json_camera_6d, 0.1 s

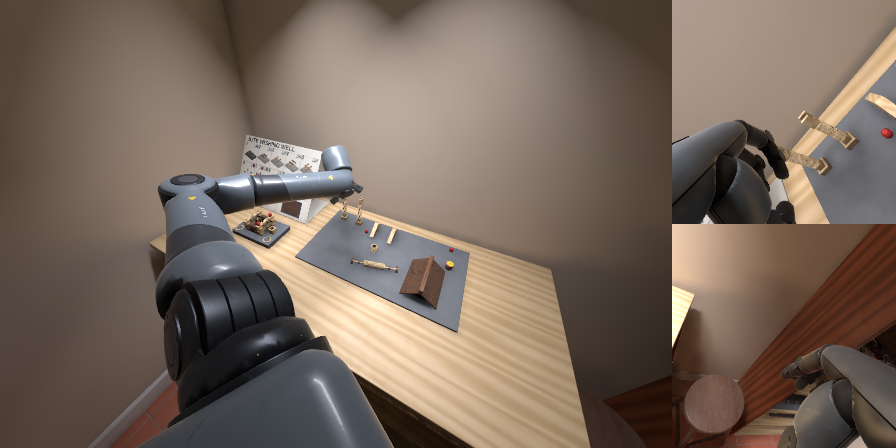R 562 251 105, 0 78 63, 87 -32 39, 96, tips 17 -13 122, 29 106 123, 6 107 125, -18 107 121. L 8 -89 815, -28 66 70, -47 54 -70, 11, tips 17 -27 107, 26 -65 109, 6 -44 75, -13 -40 66. Base. Head 60 39. Camera 1401, 0 -78 -63
{"right": {"position": [0.562, 0.251, 0.105], "rotation": [-0.501, -0.545, 0.672, 0.865, -0.316, 0.388], "gripper": 0.096, "thumb": [0.017, -0.013, 0.122], "index": [0.029, 0.106, 0.123], "middle": [0.006, 0.107, 0.125], "ring": [-0.018, 0.107, 0.121]}, "left": {"position": [0.008, -0.089, 0.815], "rotation": [0.838, 0.525, -0.152, -0.466, 0.541, -0.700], "gripper": 0.011, "thumb": [0.017, -0.027, 0.107], "index": [0.026, -0.065, 0.109], "middle": [0.006, -0.044, 0.075], "ring": [-0.013, -0.040, 0.066]}, "base": [0.000, 0.000, 0.000], "head": [1.046, 0.682]}

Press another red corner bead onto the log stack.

{"right": {"position": [0.562, 0.251, 0.105], "rotation": [-0.501, -0.546, 0.671, 0.865, -0.316, 0.389], "gripper": 0.096, "thumb": [0.017, -0.013, 0.122], "index": [0.029, 0.106, 0.124], "middle": [0.006, 0.107, 0.125], "ring": [-0.018, 0.107, 0.121]}, "left": {"position": [0.051, -0.093, 0.809], "rotation": [0.848, 0.523, -0.086, -0.419, 0.562, -0.713], "gripper": 0.011, "thumb": [0.017, -0.028, 0.108], "index": [0.025, -0.065, 0.109], "middle": [0.006, -0.044, 0.074], "ring": [-0.013, -0.040, 0.066]}, "base": [0.000, 0.000, 0.000], "head": [1.045, 0.682]}
